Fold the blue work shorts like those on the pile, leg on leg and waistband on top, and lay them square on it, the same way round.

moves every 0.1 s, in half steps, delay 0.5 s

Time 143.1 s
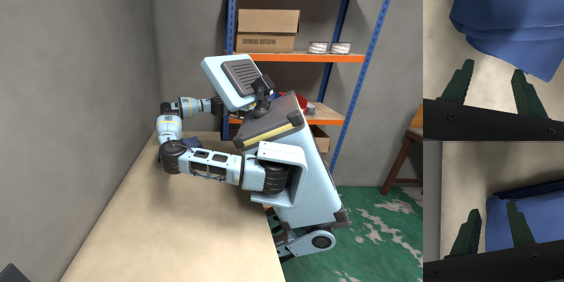C527 R423646560477590536595514528034e512593550 L448642495494598520596500528049e466598409

B499500500
B492499500
B479497500
B465494500
B453492500
B445491500
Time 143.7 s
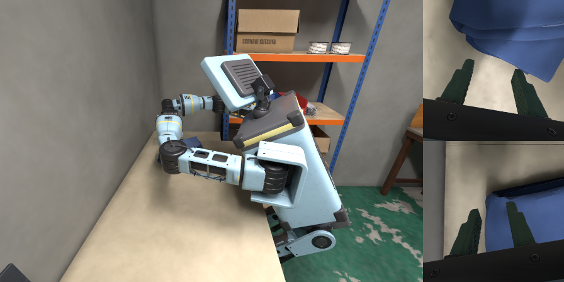C527 R424643560476591535595514528034e513591552 L448642495494598520596500528049e466598409

B442491500
B444491500
B450492500
B460494500
B472496500
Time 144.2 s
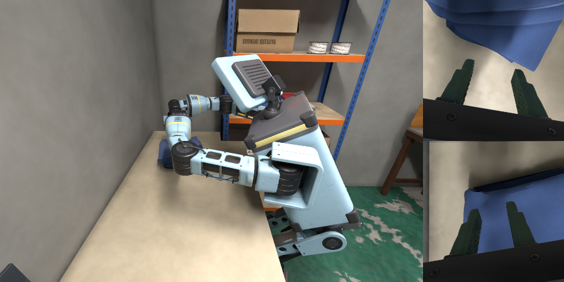C527 R441643557476591535595514528034e533591550 L465642493494598520596500528049e487598406

B487498500
hold
hold
hold
hold
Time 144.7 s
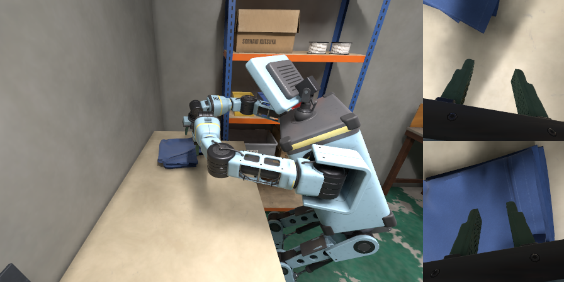C527 R469643554476590535595515528034e558591546 L493641489494598520596500528049e512598403

hold
hold
hold
R502500499497506500513 L500500494
R506500498492512499500 L504498489
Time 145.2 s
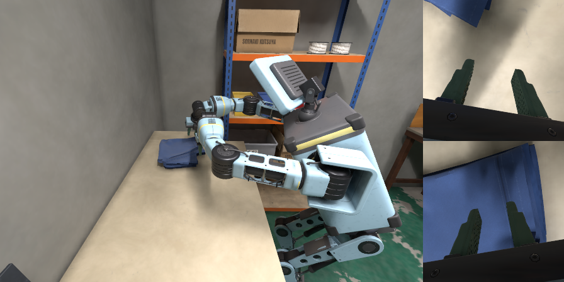C527 R469643553476591535595514528034e559591546 L493642489494598520596500528049e512598403

R506500495489516499500 L503498485
R506500495487516498500 L504498483
R506500495487518498500 L506498482
R509500495486522499500 L504498480
R509500492486522499500 L503498479
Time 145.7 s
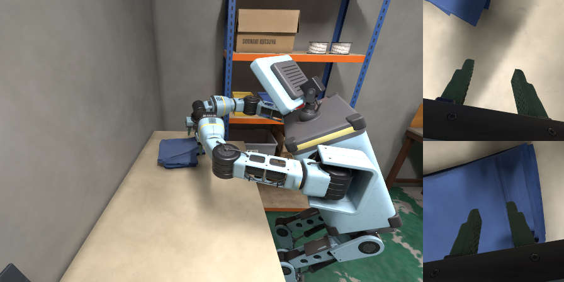C527 R470643553478592533596515523047e559591546 L494642487494598520596500528049e512598401

R509502492485524497500 L505498478
R508502491482526497500 L506498476
R511502491482526497500 L505498475
R511500491482526497500 L506498474
R509500489482528497500 L506498474
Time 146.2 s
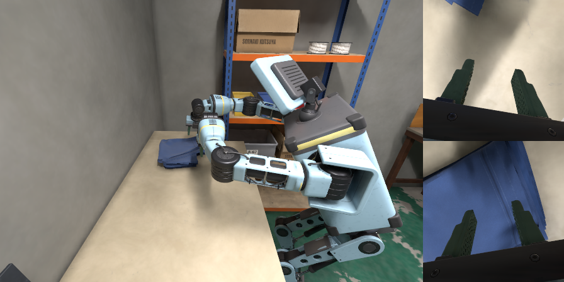C527 R472643552484595526599516505047e558592544 L495641483494598520596500528049e510598396

R508500488480530499500 L505496472
R510500487479530497500 L505496472
R511500488479530497500 L506498474
R510500487480530499500 L506498471
R510500487483530499500 L506496471
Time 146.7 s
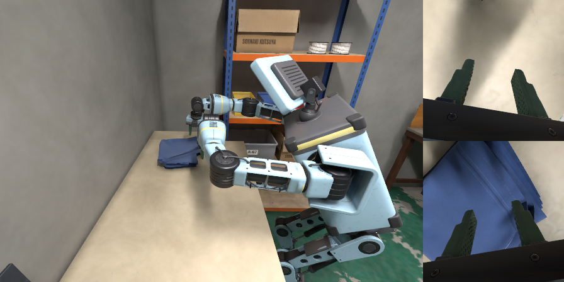C527 R475643549491599511596511476047e556593543 L497640475494598520596500528049e509598389

R508500488486528499500e507500515 L506496474
R508502488490526501500e513498521 L505498472
R508502491494526502500e518500527 L505498472
R508506491497526503500 L506496474
R506508489498524501500 L508498475
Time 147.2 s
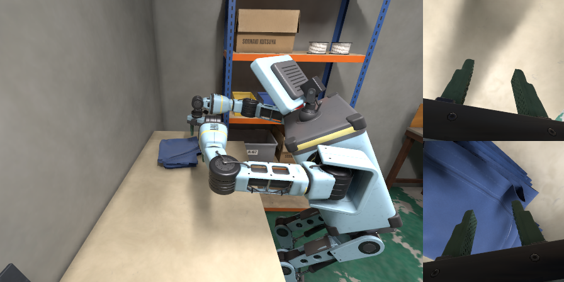C527 R477643545494600495585503448047e557595545 L499640467494598520596500528049e509598381

R505506488497522503500 L506496476
R505508490497522503500 L503498476
R506508492498522501500 L505498478
R506508492498520501500 L504498480
R505508490498516501500 L506498482
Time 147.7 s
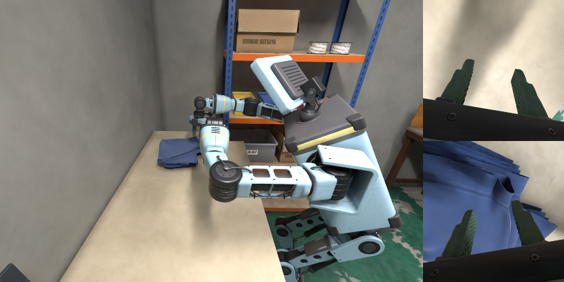C527 R479644543491599491571500430047e561595550 L500639461494598520596500528049e509598373

R505508490498514501500 L504498483
R505508490498514501500 L503500485
R505506493498512501500 L502500487
R502502496498508501500
R500500500
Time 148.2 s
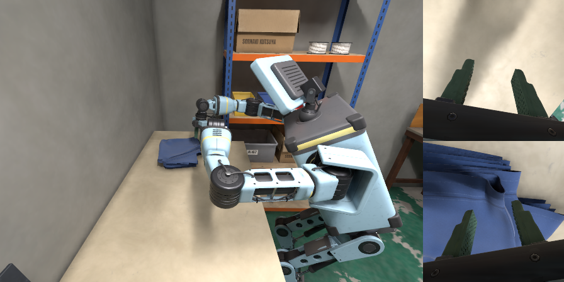C527 R481646540487599491556500417047e564597554 L502638455494598520596500528049e510598368

hold
hold
R500508500
R498516501
R498524501
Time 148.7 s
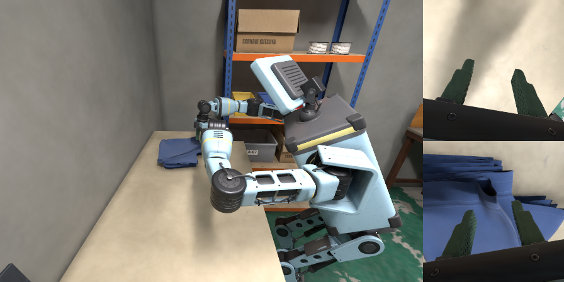C527 R482648538485598492547500412047e566597556 L502638452494598520596500528049e510599365

R498526501
R498528501e496506498
R498528501501498502493
R498524501
R498520501
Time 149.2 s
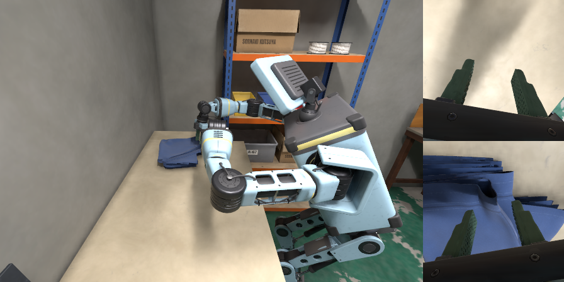C527 R482651539485598492547500412047e566599556 L502638452494598520596500528049e510599365

R498510501
hold
hold
R500500500500500500486
hold
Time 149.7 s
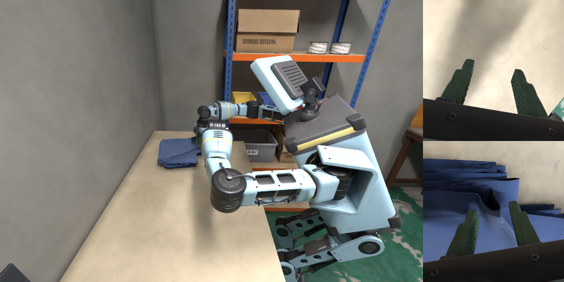C527 R481658539484598492548500412040e566602556 L502638452494598520596500528049e510599365

hold
hold
R500500500500500500490
R500500500500500500490
R500500500500500500497
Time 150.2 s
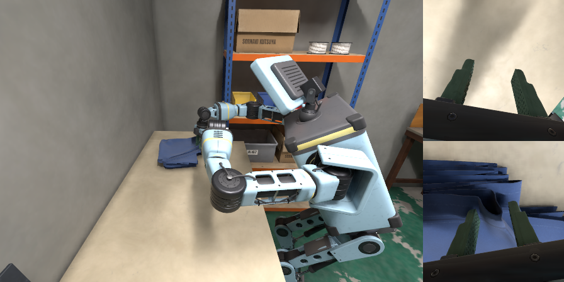C527 R481658539484598492548500412026e566602556 L502638452494598520596500528049e510599365

hold
hold
R500500500500500500497
hold
hold
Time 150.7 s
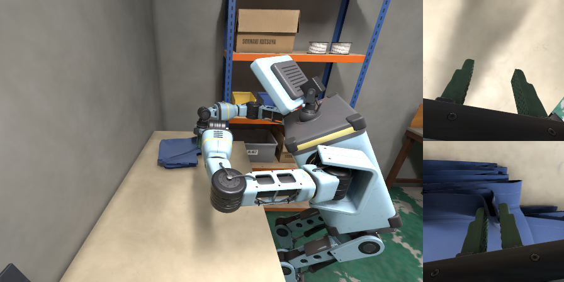C527 R481658539484598492548500412016e566602556 L502638452494598520596500528049e510599365

R500500500500500500495
R500500500500500500495
hold
hold
hold
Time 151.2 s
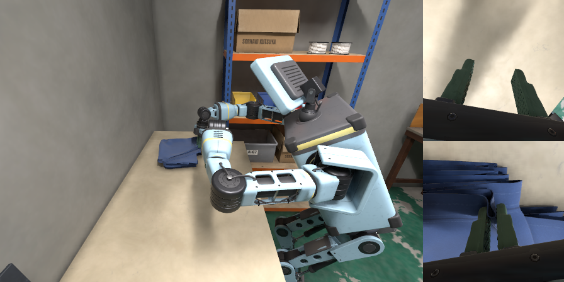C527 R481658539484598492548500412010e566602556 L502638452494598520596500528049e510599365

hold
R500500497506502500500
R502500496512502505500
R502500496516502507500
R503500497518502508500
R503500495522502510500
R502500493523504512500
R502502493525504510500
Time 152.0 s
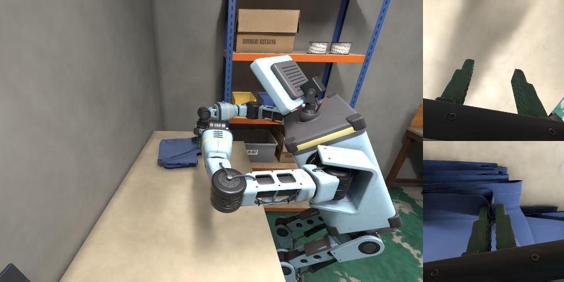C527 R481658538484599495547503412007e566601556 L502638452494598520596500528049e510599365

R503502495526504512500
R503502495526504512500
R503502495528504511500
R503502495526504509500e487490485
R502502496525504510500
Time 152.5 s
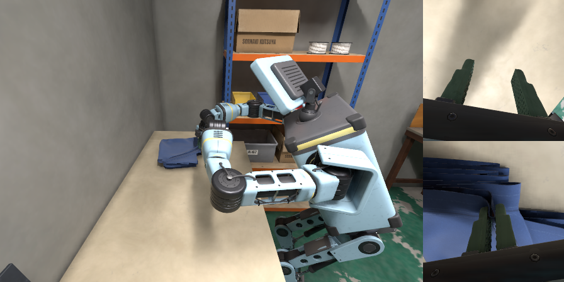C527 R482658537475596514544524413008e567599557 L502638452494598520596500528049e510599365

R503502497522502510500
R503506497519502507500
R503504497518502506500
R502504496515502505500
hold
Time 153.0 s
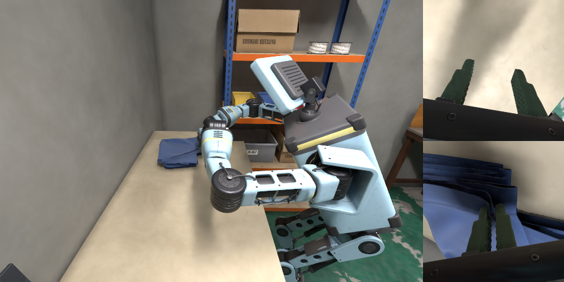C527 R483659536466586538537549421008e565597555 L502638452494598520596500528049e510598365

hold
hold
hold
hold
R503500497492500497507
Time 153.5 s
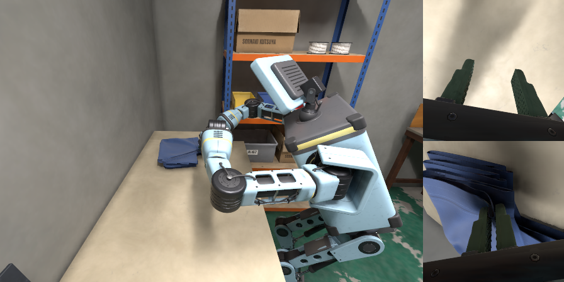C527 R483660535462576552532564430008e562598552 L502638452494598520596500528049e510599365

R503502495484500493517
R503504492477500491500
R505504488471500488511
R505504485470500486500
R507504484470500486509
R508506482471498488500e507500508
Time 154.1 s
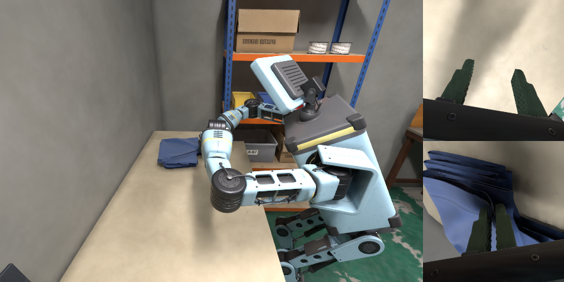C527 R484660534463579549533560427016e563598553 L502638452494598520596500528049e510599365

R507504484471498488500e505502506
R507504486470500486500
R506506489470500486500
R505504493474500488500
R503504495478500490503
